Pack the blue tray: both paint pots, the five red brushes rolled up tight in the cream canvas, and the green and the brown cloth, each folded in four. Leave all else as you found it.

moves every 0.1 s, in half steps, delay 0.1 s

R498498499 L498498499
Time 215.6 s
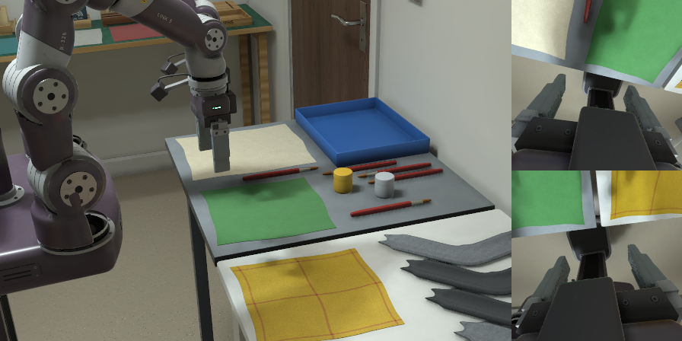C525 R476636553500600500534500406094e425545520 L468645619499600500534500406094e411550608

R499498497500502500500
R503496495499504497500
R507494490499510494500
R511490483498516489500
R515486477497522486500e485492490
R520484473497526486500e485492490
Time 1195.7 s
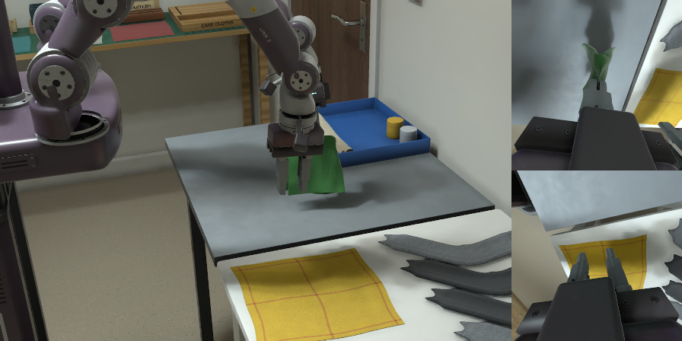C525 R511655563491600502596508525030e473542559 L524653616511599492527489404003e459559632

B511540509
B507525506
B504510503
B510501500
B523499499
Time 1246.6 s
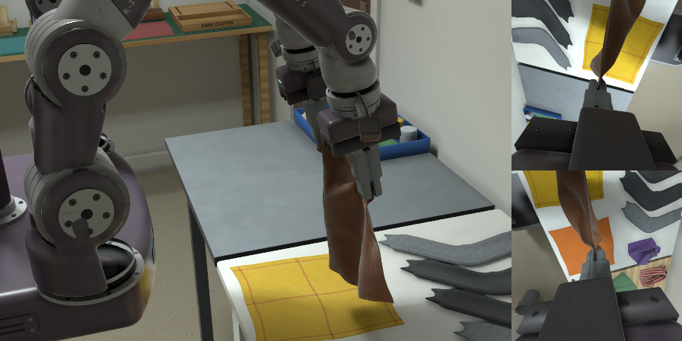C525 R534615480517598505595482527004e471519455 L520615531516599505405517473002e451521531

B496576499
B496577499
B496576498
B496575498
B496573498
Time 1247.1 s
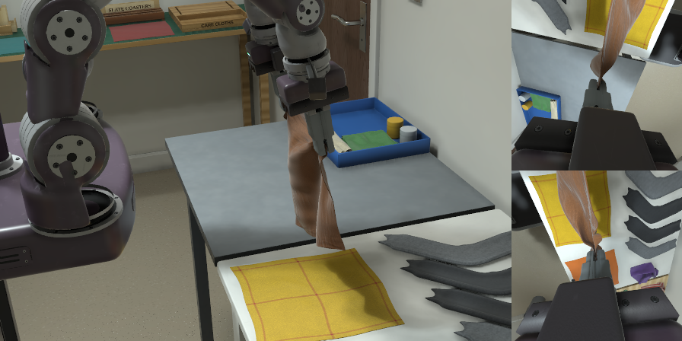C525 R521615518517598505595482527004e458519492 L507615568517599505405517474002e439521568

B497571499
B497568499
B497564499
B496560498
B497556498
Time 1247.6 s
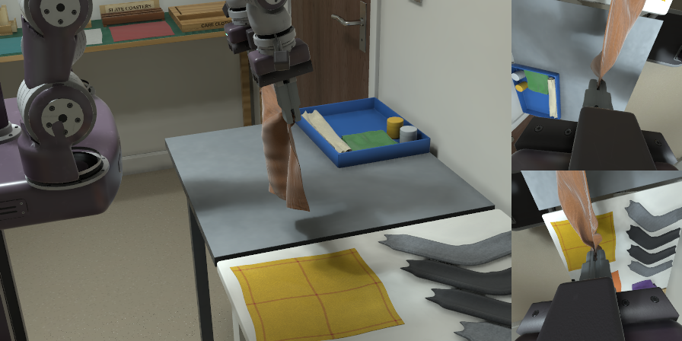C525 R510615551517598505595482526004e447519525 L497615601517599504405517474002e428521601

B497552499
B498547499
B498542499
B498536499
B498530500
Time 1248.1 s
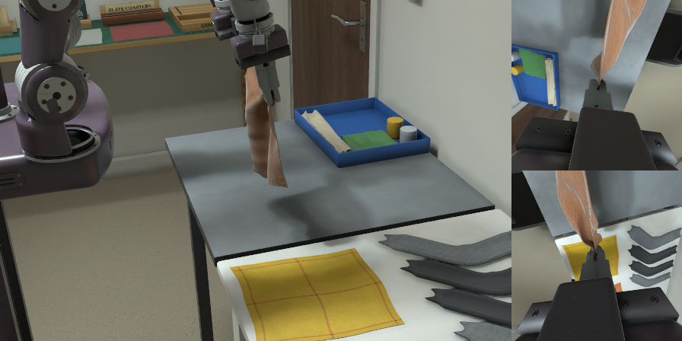C525 R503615573517598504595482526004e440519547 L489615624517599504405517475002e421521623

B499524500
B499518500
B499511499
B500505500
hold
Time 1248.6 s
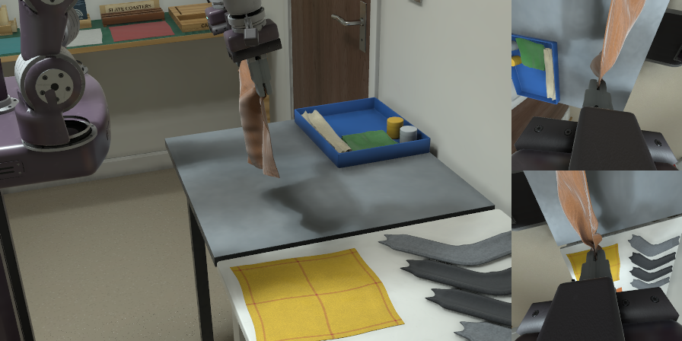C525 R500615581517598504595482526004e437519555 L487615631517599504405517475002e418521631

hold
hold
hold
hold
hold
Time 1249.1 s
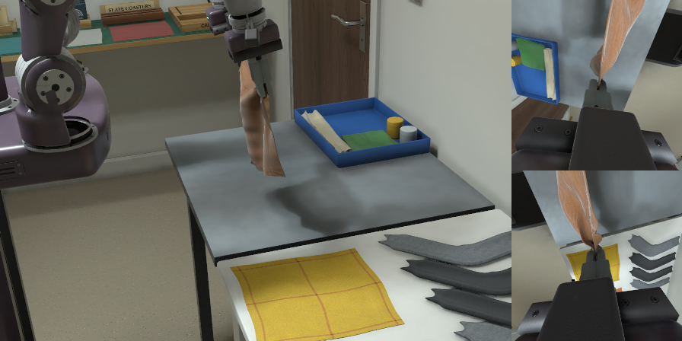C525 R500615580517598505595482526004e437518555 L487615631517599505405517475002e418521631

hold
hold
hold
hold
hold
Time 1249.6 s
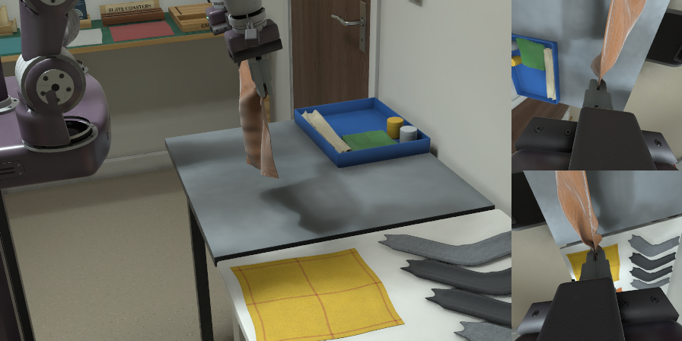C525 R500615580517598505595482526004e437519555 L487615631517599505405517475002e418521631

hold
hold
hold
hold
hold
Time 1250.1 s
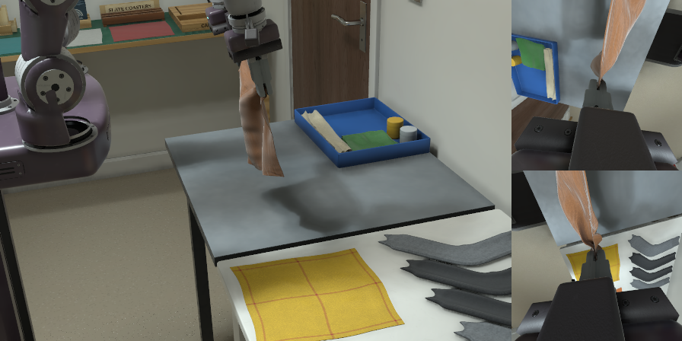C525 R500615580517598505595482526004e437519555 L487615631517599505405517475002e418521631

hold
hold
hold
hold
hold
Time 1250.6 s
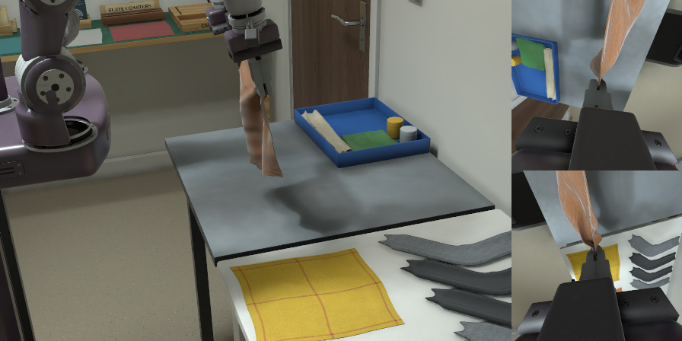C525 R500615580517598505595482526004e437519555 L487615631517599505405517475002e418521631

hold
hold
hold
hold
R496500499 L496500499
R492502497 L491502499
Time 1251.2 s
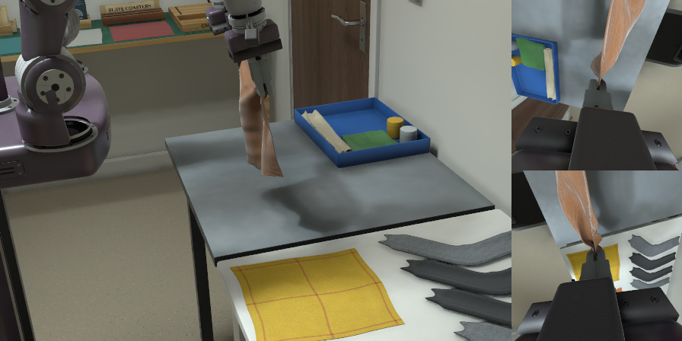C525 R500615580517598505595482526004e437519555 L487615631517599505405517475002e418521631

R486506496499500502500 L485506497499500502500
R480510494499500504500 L479510496499500504500
R477512492498500506500 L474512495498500506500
R473514490 L472514496
R472516491498500503500 L472516496499500504500
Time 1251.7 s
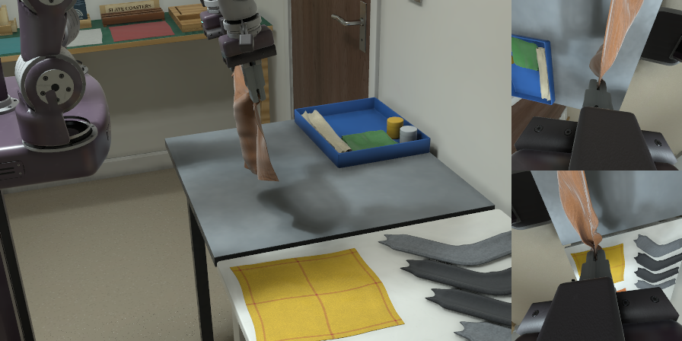C525 R496618578514599504596486526004e436518555 L482618630513599504404514475002e417521631

R472514491498500506500 L470516495498500506500
R472514491498500506500 L472516496498500506500
R473516490498500506500 L472514496497500505500
R472516489497500505500 L472514496498500506500
R473514490497500505500 L470514495
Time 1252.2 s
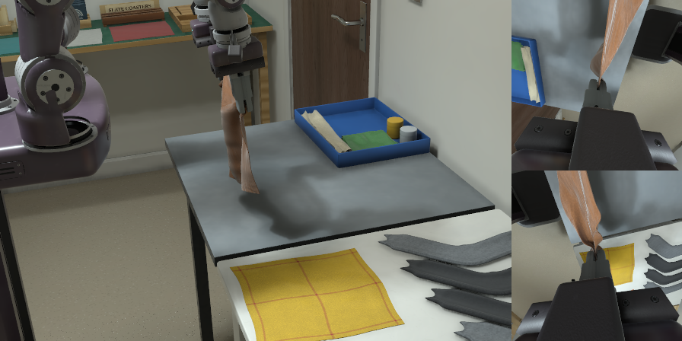C525 R489622576509600502596491526004e436518554 L475622629509600502404509474002e416521631

R472514491498500506500 L470516495499500504500
R472516491 L472516496498500506500
R475514491499500504500 L473514497498500506500
R477512492498500503500 L476512496498500503500
R484506495498500503500 L482506498499500502500
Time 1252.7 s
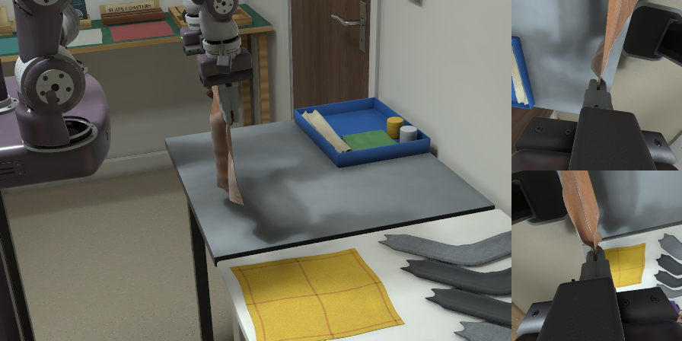C525 R483626574505600501596495526004e435519554 L468626627505600501403505475002e415521631

R489504495 L487504498
L493502500499500502500
hold
hold
hold
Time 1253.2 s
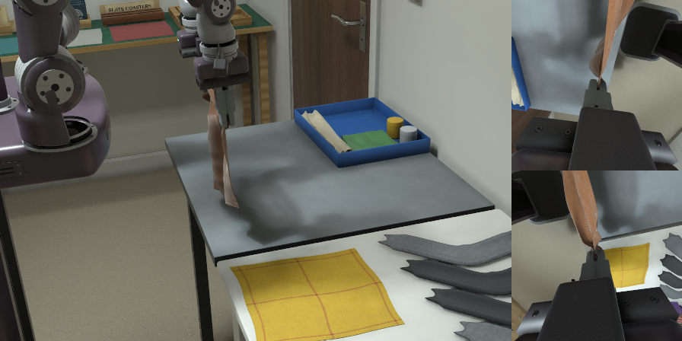C525 R481627573504600501597496526004e435519554 L467627627503600500403503474002e415521631

hold
hold
hold
hold
hold
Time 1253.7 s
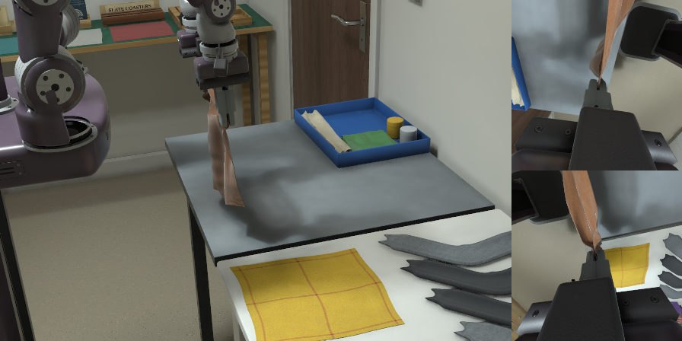C525 R481627574504600501597496526004e435519554 L467627627503600500403503475002e415521631

hold
R498498496 L496498502
L497498505
R499498494 L497498505
hold
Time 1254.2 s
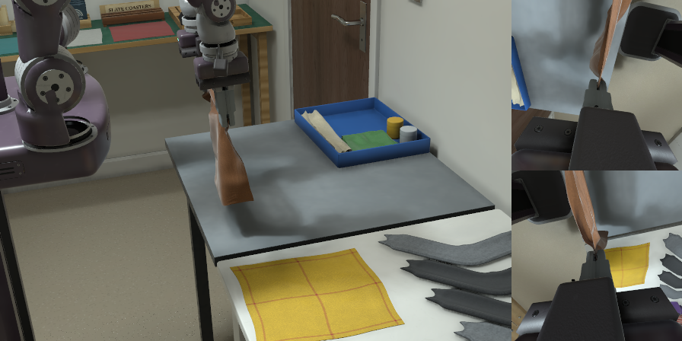C525 R481627573504600501596496526004e435519554 L467627628503600500403503475002e415521631

R497498501 L498498499
hold
L497498501
hold
hold
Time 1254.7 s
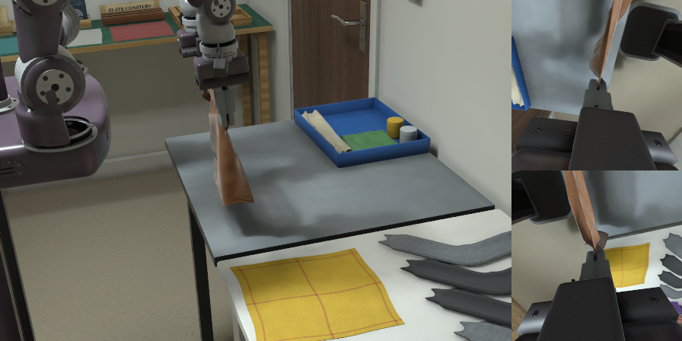C525 R481627573504600501597496526004e435519554 L467627628503600500403503475002e415521631

hold
hold
hold
hold
hold
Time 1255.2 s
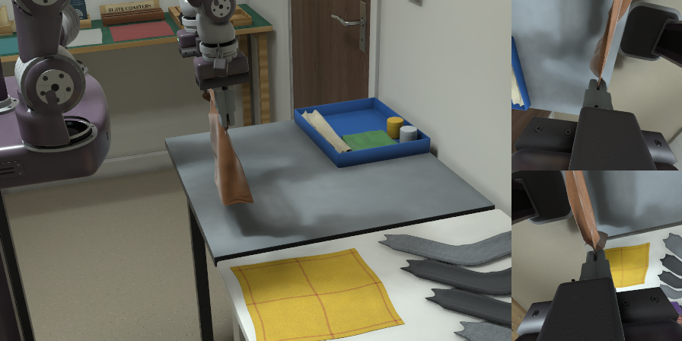C525 R481627573504600501597496526004e435519554 L467627628503600500403503475002e415521631

hold
hold
hold
hold
hold
R498502499
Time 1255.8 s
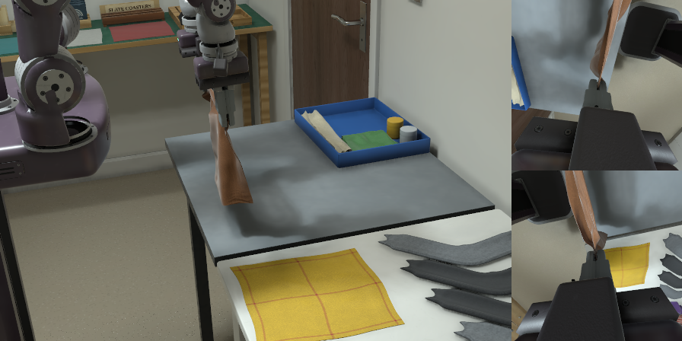C525 R481627573504600501597496526004e435519554 L467627628503600500403503475002e415521631

R497504498 L496498499
R492506497499500502500 L491496499
R488510497 L488496497
R485512497 L486496496501498503500
R482514498 L483496496
